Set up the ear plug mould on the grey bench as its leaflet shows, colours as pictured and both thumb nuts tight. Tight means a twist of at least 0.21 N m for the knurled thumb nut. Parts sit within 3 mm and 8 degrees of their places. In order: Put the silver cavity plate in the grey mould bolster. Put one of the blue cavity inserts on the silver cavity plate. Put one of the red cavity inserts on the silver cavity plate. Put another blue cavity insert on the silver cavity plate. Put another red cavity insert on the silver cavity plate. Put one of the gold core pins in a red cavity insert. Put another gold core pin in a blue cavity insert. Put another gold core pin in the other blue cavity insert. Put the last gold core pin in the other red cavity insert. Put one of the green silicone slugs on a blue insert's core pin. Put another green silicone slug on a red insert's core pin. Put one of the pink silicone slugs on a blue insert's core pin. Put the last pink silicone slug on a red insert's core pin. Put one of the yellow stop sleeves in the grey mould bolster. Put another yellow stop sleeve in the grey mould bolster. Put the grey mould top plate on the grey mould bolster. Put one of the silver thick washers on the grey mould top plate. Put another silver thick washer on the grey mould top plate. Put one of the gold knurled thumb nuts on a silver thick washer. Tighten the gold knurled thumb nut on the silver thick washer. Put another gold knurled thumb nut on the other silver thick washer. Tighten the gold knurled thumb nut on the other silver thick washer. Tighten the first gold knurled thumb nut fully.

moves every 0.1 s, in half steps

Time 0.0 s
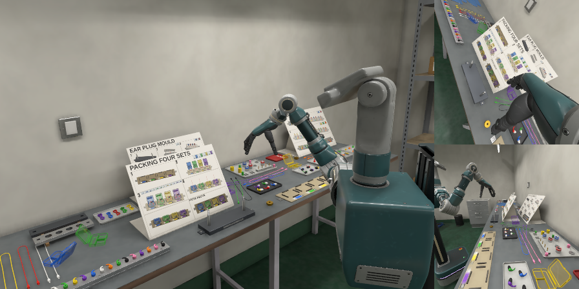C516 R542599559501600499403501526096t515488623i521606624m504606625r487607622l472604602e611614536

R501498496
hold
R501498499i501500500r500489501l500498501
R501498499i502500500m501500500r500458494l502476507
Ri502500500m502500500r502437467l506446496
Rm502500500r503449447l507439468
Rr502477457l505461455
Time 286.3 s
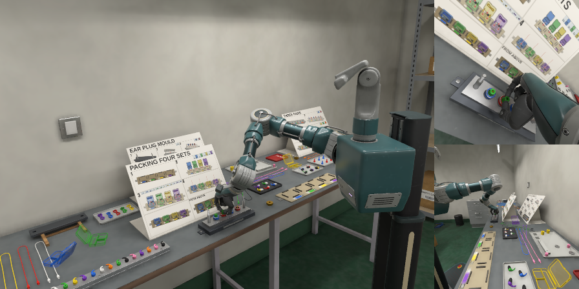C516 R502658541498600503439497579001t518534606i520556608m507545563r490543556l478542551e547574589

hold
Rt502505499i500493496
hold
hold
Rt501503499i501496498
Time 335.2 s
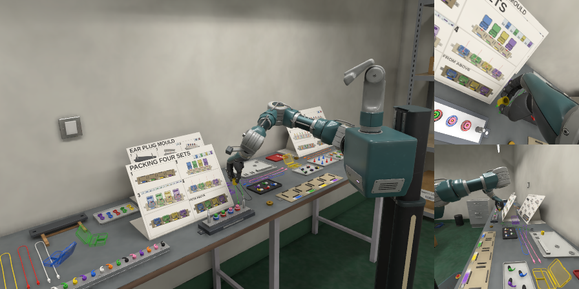C516 R513633568498600501445499584013t515531624i524559625m506560625r490543556l478542551e567570618

R433496397499494503500
R433496397501494502500
R434496399501494502500
R434496399
R436500403499496503500e465510394
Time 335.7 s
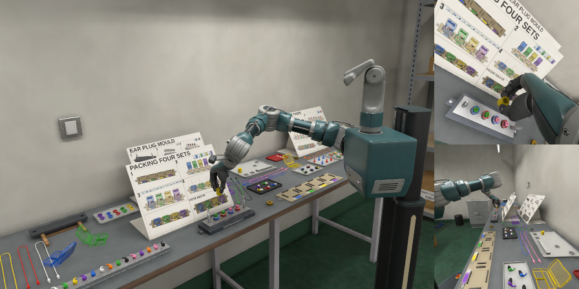C516 R496633542498600501442498581013t515531624i524559625m506560625r490543556l478542551e554571592

R441506409499494503500e473514399
R462522439e482520430
R483538471
R495530496
Rt502511497i499494498m500496498
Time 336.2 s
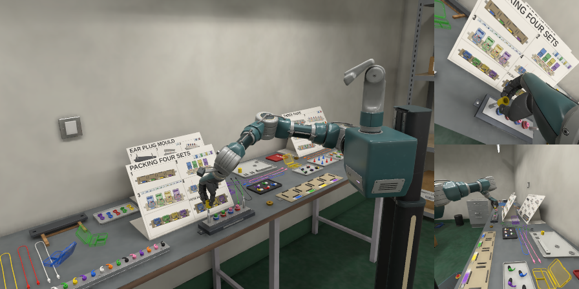C516 R487639529498600500440498580013t515531624i524559625m506560625r490543556l478542551e550575577

hold
hold
hold
hold
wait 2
R501508497
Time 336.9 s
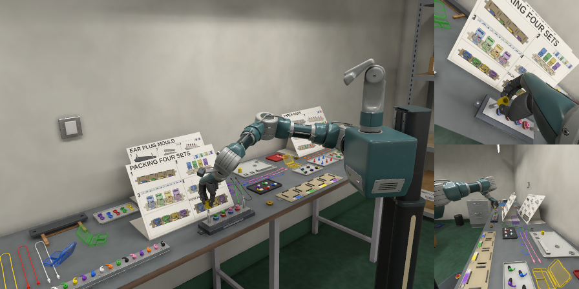C516 R487639529497600500439498580014t515531624i524559625m506560625r490543556l478542551e550575577

R500518496
R500520496
R501514497
hold
hold
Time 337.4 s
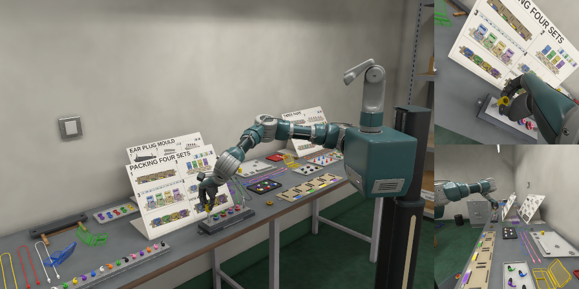C516 R487643529497600500439498580014t515531624i524559625m506560625r490543556l478542551e549578577

hold
R502518499
R502538499
R502554499
R501550497e495528491
R502540499e497516490
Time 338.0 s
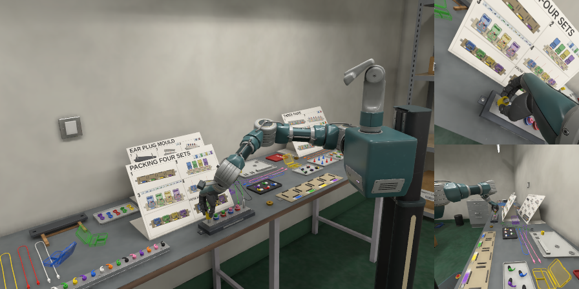C516 R487652529497600500439498580014t515531624i524559625m506560625r490543556l478542551e549583576

R502526499e499510494
Re498512496
R502502499
hold
hold
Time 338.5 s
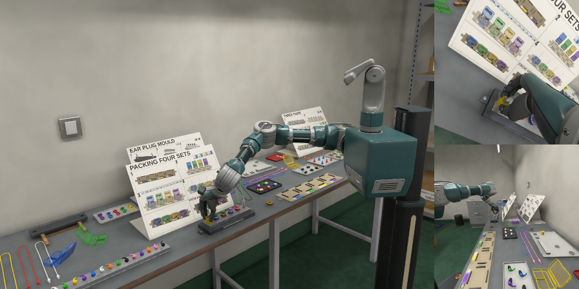C516 R487655529497600500439498580014t515531624i524559625m506560625r490543556l478542551e548584576

hold
hold
R502500499
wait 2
R502500499t501506498i499497499m500498499
Rt500501500i500499500m500499500
Rt500499500i500501500m500501500
Rt500499500i500502500m500502500
Rt500498500i500503500m500503500
Rt500498500i500503500m500503500
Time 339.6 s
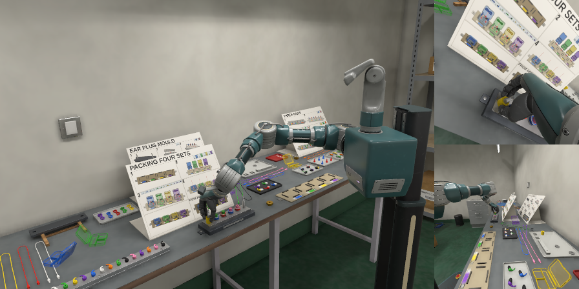C516 R487655529497600500439498580018t515528624i524562625m506562625r490543556l478542551e548584576

Rt500493500i500509500m500508500r500500503l500499503
Rt500494500m500508500r500499504
Rt500496500r500498507l501498506
Ri500503500
Rr500500504l500500503
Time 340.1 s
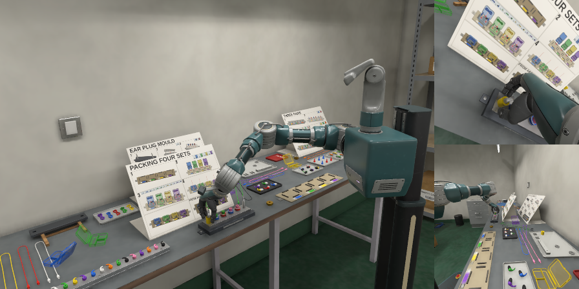C516 R487655529497600500439498580033t515522624i524571625m506571625r490541562l479539557e548584576

Rr500500502l500500502
Rr500500502
hold
R502490499r500500502l501500501
R502476499
R504454500
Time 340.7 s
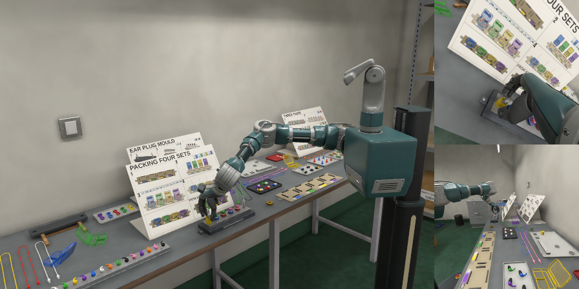C516 R487652529497600500439498580034t515522624i524571625m506571625r490541566l479539559e549583576

R505436502
R517426516e509452522
R539428541e517450554
R562444567e525460588
R575472585e533474602
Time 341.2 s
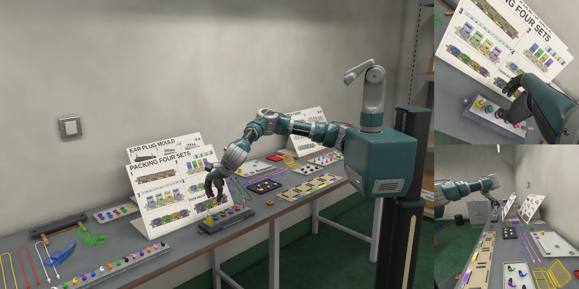C516 R495637539497600500439498580034t515522624i524571625m506571625r490541566l479539559e552573587

R579494592
R582502593
R582500593
R582502593
R582502593e569500597
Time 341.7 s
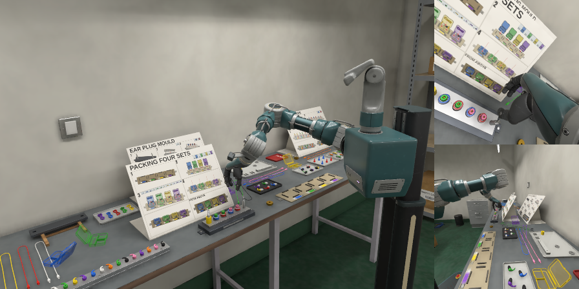C516 R515636563497600500439498579034t515522624i524571625m506571625r490541566l479539559e564571614

R584502592
R583500590
R582500593
R582500593
R582500593
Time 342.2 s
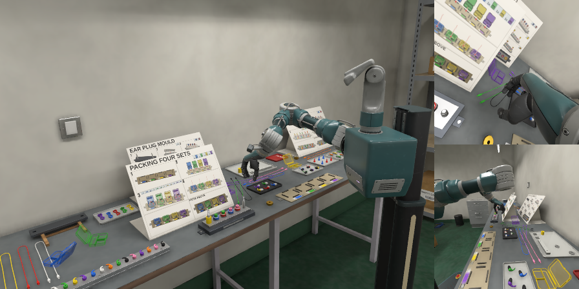C516 R535636587497600500439498579034t515522624i524571625m506571625r490541566l479539559e587575638

R581502591e631538574
R581500591
R583500590
R581500591
R576502594
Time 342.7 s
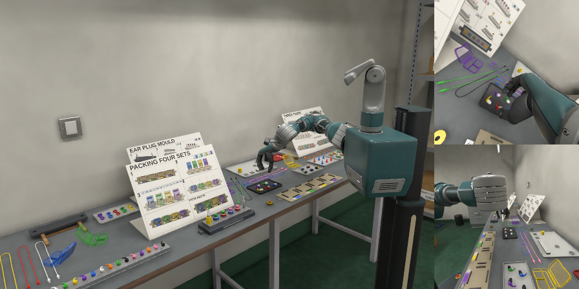C516 R555636611497600500439498579034t515522624i524571625m506571625r490541566l479539559e623589653

R565500599
R539500606e632576481
R503500611501500497500
R467500610
R442500605
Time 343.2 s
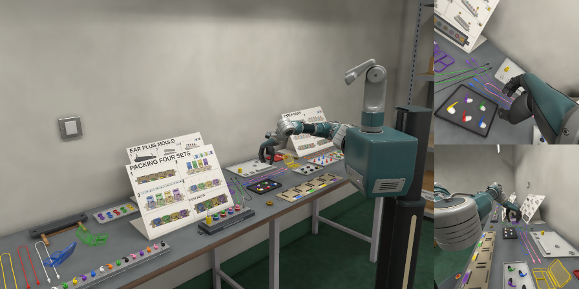C516 R557636639498600500439499579034t515522624i524571625m506571625r490541566l479539559e650604651

R427498599
R424498596500500500500e455480510
R424498596e448480509
R425498595502500499500
R425500595
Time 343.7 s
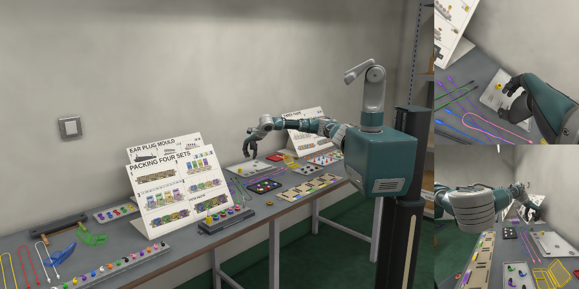C516 R539636664500600500439500579034t515522624i524571625m506571625r490541566l479539559e639598653

R424506593
R435530579
R453564553501500502500
R476582528r500499500
R491574509
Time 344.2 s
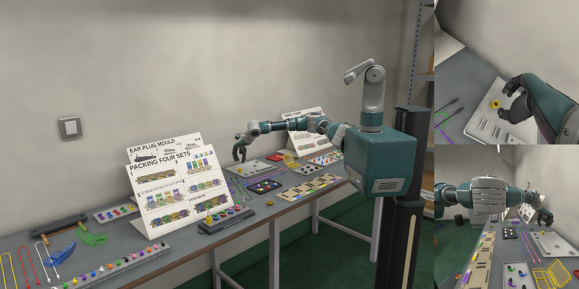C516 R527650680500600500439500579034t515522624i524572625m506571625r490540566l479539559e626591653

R497548499
R499522494
hold
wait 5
R501496497
hold
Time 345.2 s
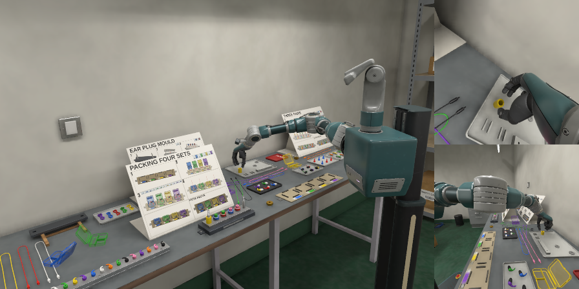C516 R526654679500600500439500579034t515522624i524572625m506571625r490540566l479539559e625591653

hold
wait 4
R505516497
R505532497501500497500
R506536499
R502524499
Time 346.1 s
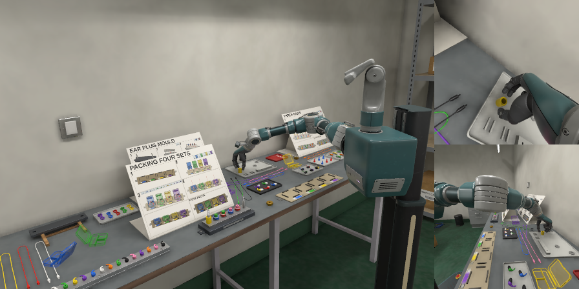C516 R527659679501600500439500579034t515522624i524572625m506571625r490540566l479539559e624591653

R504512498
hold
hold
hold
Rt500505500i500496500m500496500
hold
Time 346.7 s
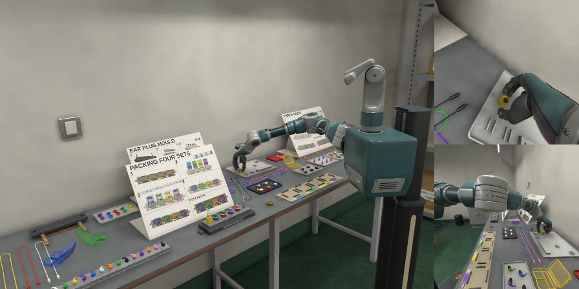C516 R527661679501600500439500579032t515523624i524571625m506571625r490540566l479539559e623591653

Rt500505500i500496500
Rt500504500i500496500m500496500
Rt500504500i500496500
Rt500504500i500496500m500496500
Rt500504500i500496500m500496500
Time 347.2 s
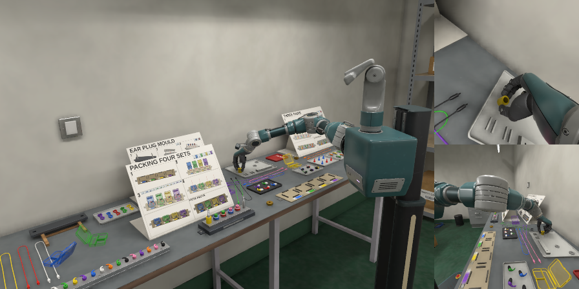C516 R527661679501600500439500579019t515530624i524564625m506564625r490540566l479539559e623591653

Rt500505500i500496500m500496500
Rt500499500i500495500m500496500
Rt500504499i499499500m500499500
Rt501511497i499496499m500497499r500501498l500500499
Rt502518494i498494497m500495497r500500497l500500497
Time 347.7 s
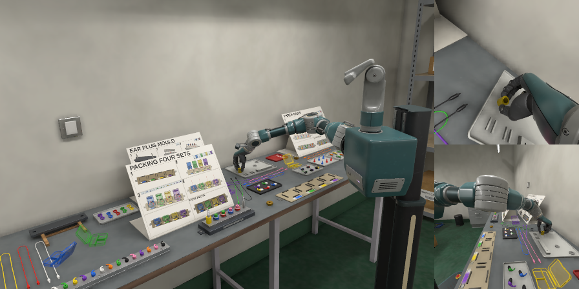C516 R527661679501600500439500579015t515531625i524562626m506562625r490540566l479539559e623591653

R504490498t502518494i499492497m500493497
R502476499i499491497m500492497r500500497l501500497
R501454497r500500497
R503436496i498490497l500501498
R503418492m499491496r500500497l500500498
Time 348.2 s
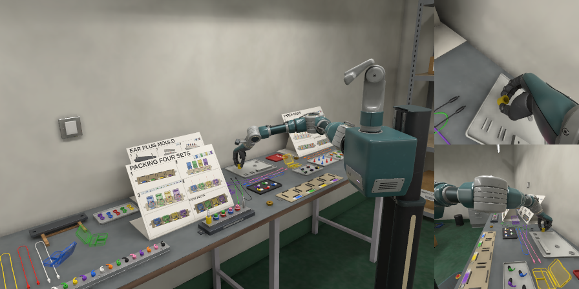C516 R527653679501600500439500579013t515533624i524562625m507562625r491540561l479540555e625591653

R502400486
R500404462r499500497l500501498
R500428426
R498460397500500500500
R497482382m500492497r500501499l500501498
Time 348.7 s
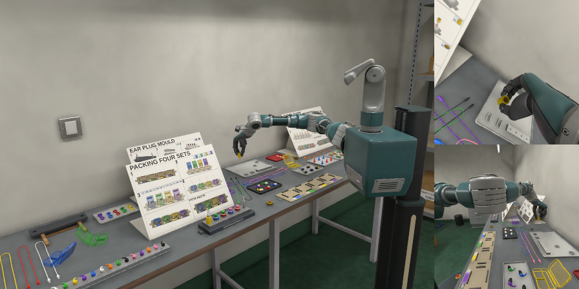C516 R526634666500600500439500579013t515533624i524562625m506561625r490540558l478541552e626590653

R497494377500500500500
R497498377
R497498377500500500500r500501499
R497498377e454476490
R497498377e446468487
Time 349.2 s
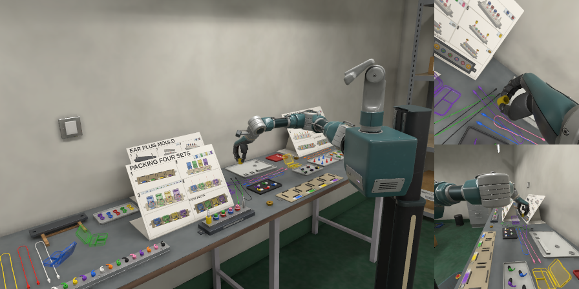C516 R526634636500600501439499579013t515533624i524562625m506561625r490541557l478542551e617587652

R497496377499500503500r500502499
R497498377
R497498377
R498498379e417464462
R498498379
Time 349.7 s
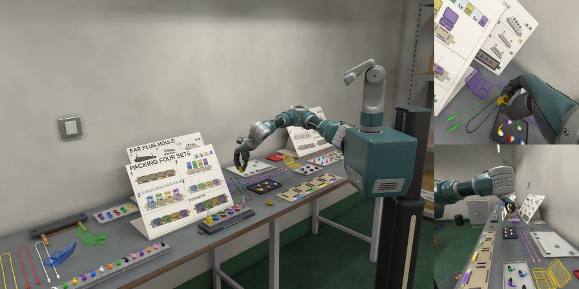C516 R525633605499600501439499579013t515533624i524562625m506561625r490543556l478542551e599579645

R498496379
R497498377
R497498377e411474429
R497498377501500502500e414474421
R497498382e421480417
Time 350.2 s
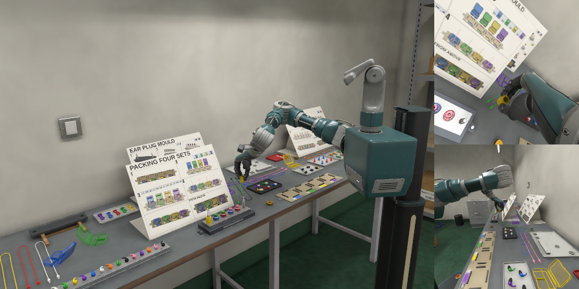C516 R524633574498600501439498579013t515533624i524562625m506561625r490543556l478542551e576571628

R497504386e427492416
R499516411e444502432
R500534448e465514459
R502534481e485516485
R503520496
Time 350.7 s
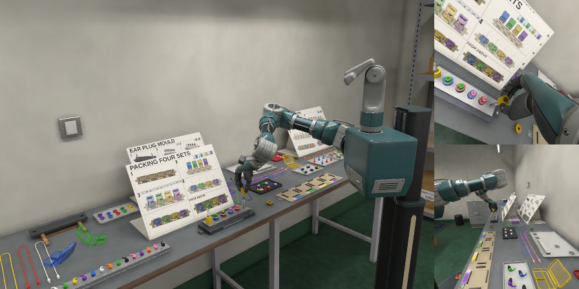C516 R523639556498600501439498580013t515533624i524562625m506561625r490543556l478542551e563572613

hold
hold
hold
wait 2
R503506501
R502512504
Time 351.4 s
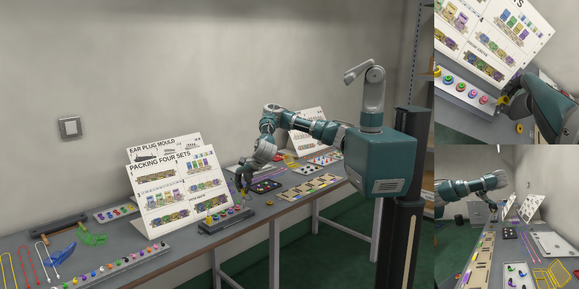C516 R524640556498600501439498579013t515533624i524562625m506561625r490543556l478542551e563572613

R501514502
R502510499
R504506498
hold
hold
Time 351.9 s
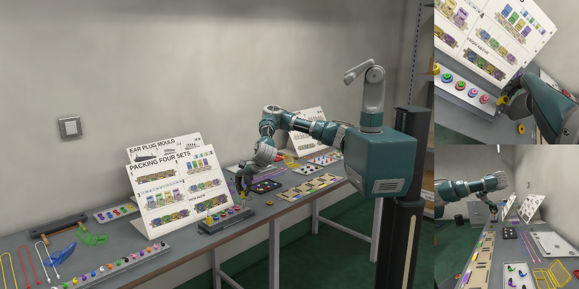C516 R524642557498600501439498579013t515533624i524562625m506561625r490543556l478542551e563574613

hold
R501518497t501516495m499491496
R501538497
R501552497
R502550499
R502540499e495516498
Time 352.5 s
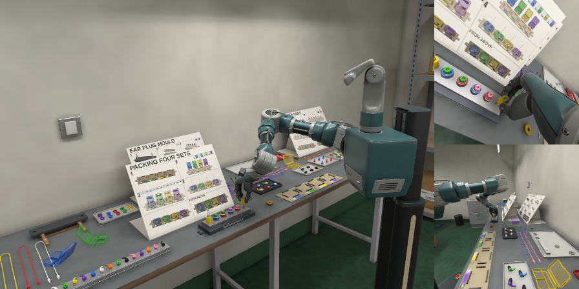C516 R524652557498600501439498579013t515533624i524561625m506561625r490543556l478542551e561579612

R502524499
R502512499
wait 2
Rt500513496i499494498m500494497
Rt500504499i500498499m500498499
Rt500499500i500501500m500501500
Rt500499500i500501500m500501500
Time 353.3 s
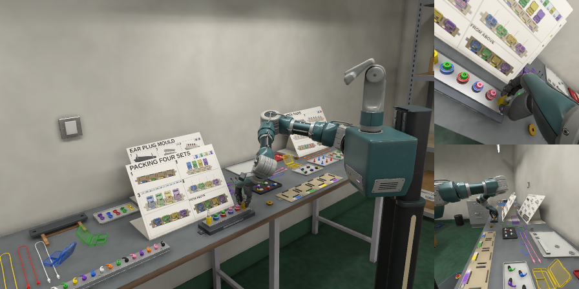C516 R524655557498600501439498579016t515530625i524562625m506562625r490543556l478542551e561580612

Rt500499500i500502500m500502500
Rt500498500i500503500m500503500
Rt500494500i500506500m500506500r500499501l500499501
Rt500488499i500510500m500511500r500499502
Rt500485500i500514500m500515501r500498506l500499504
Rt500484500i500517500m501518501r500499504l500499504
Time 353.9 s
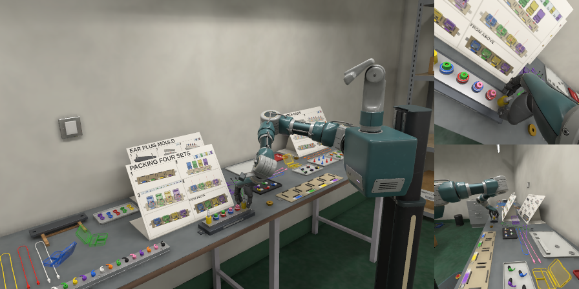C516 R524655557498600501439498579039t515519624i524573625m506573625r490542558l478541552e561580612

Rt500487500i499513500r500499507l501499506
hold
Ri500503500m500503500r500499504l501499504
Rt500499500l500500502
Rl500500501
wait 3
R501496497
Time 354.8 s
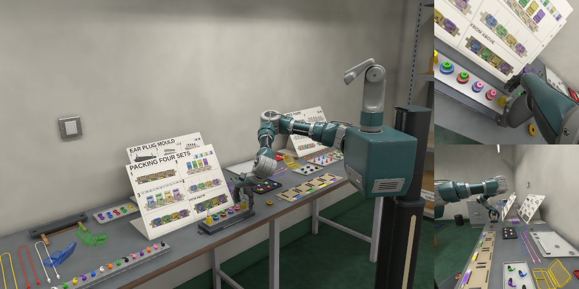C516 R524655557498600501439498579065t515507624i524587625m506587626r490540566l479539559e561580612

R501486497
R503474496
R504462498
R504452498
R504438498
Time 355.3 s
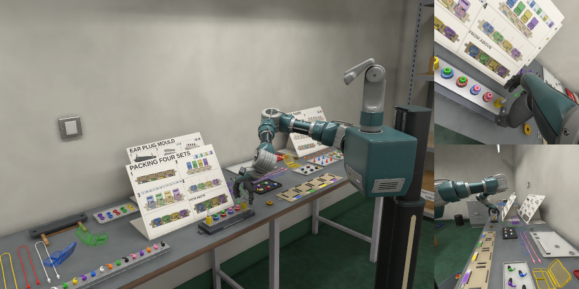C516 R523648557498600501439498579065t515507624i524587625m506587626r490540566l479539559e562577613

R504430498e513460504
R504438498e513468507
R502452499e510478506
R502474499e505488502
hold
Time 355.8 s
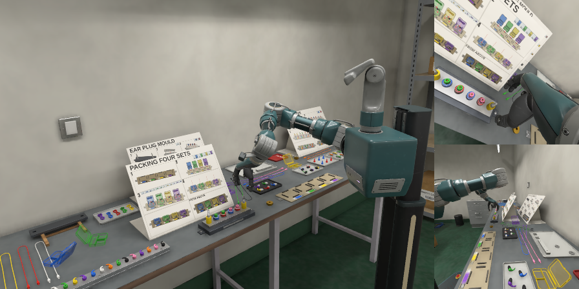C516 R524635557498600501439498579065t515507624i524587625m506587626r490540566l479539559e564570614

hold
hold
hold
B502502500
B506505500
B511509500
